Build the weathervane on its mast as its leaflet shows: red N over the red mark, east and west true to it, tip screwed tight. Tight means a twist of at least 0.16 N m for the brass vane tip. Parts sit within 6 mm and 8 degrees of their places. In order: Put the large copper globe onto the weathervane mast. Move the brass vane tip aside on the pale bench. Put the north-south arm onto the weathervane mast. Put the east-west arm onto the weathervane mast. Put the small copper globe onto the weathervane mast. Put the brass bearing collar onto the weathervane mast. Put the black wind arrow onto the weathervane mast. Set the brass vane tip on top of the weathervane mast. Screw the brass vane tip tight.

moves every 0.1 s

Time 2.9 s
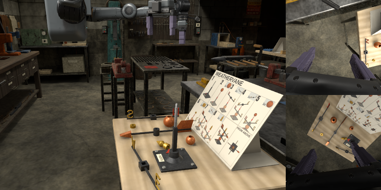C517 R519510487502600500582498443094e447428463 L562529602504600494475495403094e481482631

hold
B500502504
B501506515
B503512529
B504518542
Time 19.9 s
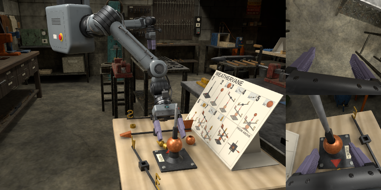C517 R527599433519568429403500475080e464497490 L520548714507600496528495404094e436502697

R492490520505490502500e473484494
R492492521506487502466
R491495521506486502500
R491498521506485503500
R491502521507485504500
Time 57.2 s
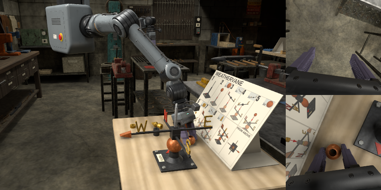C517 R550617456528591470429500430039e482499498 L520548714506600496528495404094e436502697

R500500500500500500490
R500500500500500500490
R500500500500500500490
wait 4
R500495499500501500500
R498488498500502500500e491495495
R496478496500504500500e486491492
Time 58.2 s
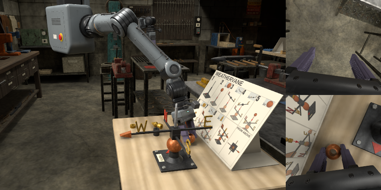C517 R550613455528591470427500432039e480498497 L520549714507600497528495404094e436502697

R494469494500506500500e481486491
R491460491500509500500
R487455488500511500500
R484452484501513500500
R482452483501514501500
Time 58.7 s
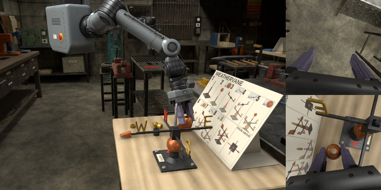C517 R543589449522591465415500448039e468488493 L520548714506600496528495404094e436502697

R480452482500514501500e481482497
R479453481500513500500
R478455480500513500500
R479458480500513500500
R482463483500512500500
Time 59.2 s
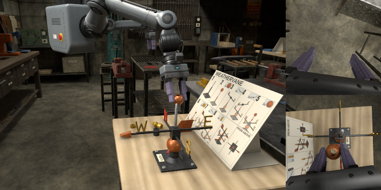C517 R531564439513591461405500470039e459477493 L520548714507600496528495404094e436502697

R485471486500510501500
R489480490500507501500
R493487494500504500500
R496493496
hold
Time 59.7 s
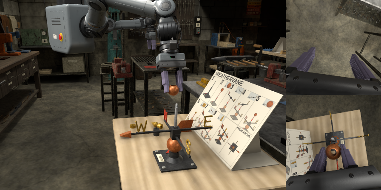C517 R526556435508591460402500479039e457473494 L520549714506600496528495404094e436502697

hold
hold
R501501498
R501501494
R503501488
R504502484
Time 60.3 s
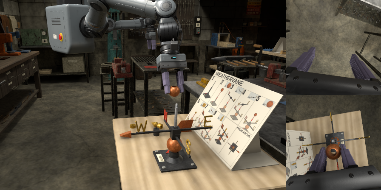C517 R527557432508591460402500479039e459474494 L520548714506600497528495404094e436502697

R504505485499500501500
R503507487
R502511491
R501514495
R500518499
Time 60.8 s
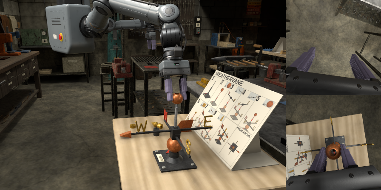C517 R529562426507591460402499479039e464478494 L520549714507600496528495404094e436502697

R500521500
R500526500
R500529500
R500528500e503516497
R500526501
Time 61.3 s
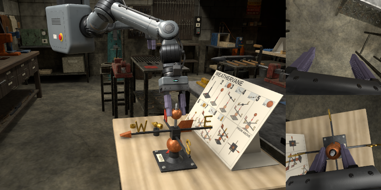C517 R529576426507591460402499479039e466485493 L520548714507600496528495404094e436502697

R500520500
R500515500
R500509500
R500505500500500500521
hold
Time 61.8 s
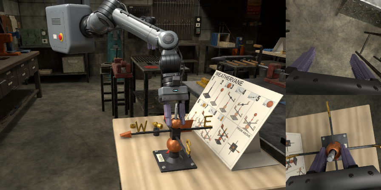C517 R529584426507591459402499479039e467489492 L520548714507600496528495404094e436502697

hold
hold
hold
R500500500
hold
hold
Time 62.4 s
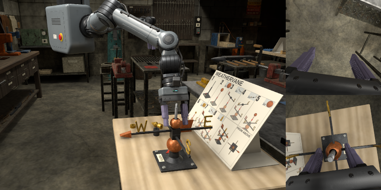C517 R529584426508591460402499479060e467489492 L520549714506600496528495404094e436502697

R499497502
R499493504
R498488508
R496484514
R493483522
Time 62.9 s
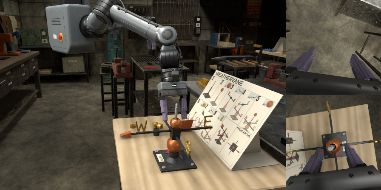C517 R528579430508591459402499479060e464485492 L520548714507600497528495404094e436502697

R489486530501501501500
R484491538501503501500
R481496542502505500500e475493496
R478502544503507500500e476497496
R475507543504508500488
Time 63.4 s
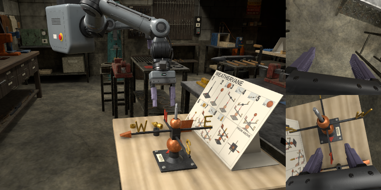C517 R519575451505592461401499486060e451478490 L520548714506600496528495404094e436502697

R474511543505509501500
R473513543505510501500
R473516542504510500500
R473518540504510500500e488506497
R474520539504508500500e490508497
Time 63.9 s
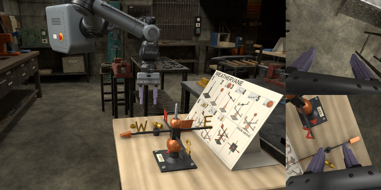C517 R505582474499595468400500504048e443479489 L520548714506600497528495404094e436502697

R474522537503506500500e493506498
R474525536502504500500e497507498
R476526533502502500500e501510498
R480527528501501500500e503512497
R484525521e507510498
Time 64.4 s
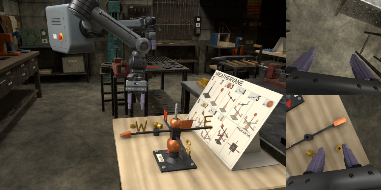C517 R492596493497596471401500511048e442484488 L520548714506600497528495404094e436502697

R490519514e508507499
R494512508e504505499
R497506503
hold
R500500500
